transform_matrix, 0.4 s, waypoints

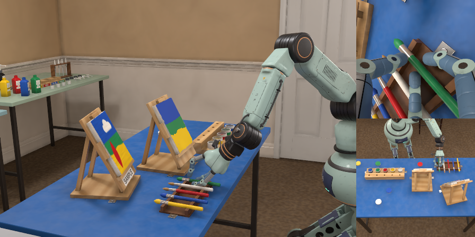R 541 270 32, 69 -19 -70, -68 18 -71, 26, tips 0 -22 146, 18 10 146, -18 9 146. Base. Camera 427 1634 608, 12 -96 -25, -99 -12 -1
matrix: -0.257 -0.681 0.686 0.541 -0.967 0.177 -0.186 0.270 0.006 -0.711 -0.703 0.032; gripper: 0.026; thumb: 0.000 -0.022 0.146; index: 0.018 0.010 0.146; middle: -0.018 0.009 0.146
base: 0.000 0.000 0.000

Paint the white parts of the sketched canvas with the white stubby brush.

matrix: -0.256 -0.681 0.686 0.541 -0.967 0.176 -0.186 0.271 0.006 -0.711 -0.703 0.046; gripper: 0.031; thumb: 0.000 -0.021 0.147; index: 0.019 0.010 0.147; middle: -0.020 0.012 0.147
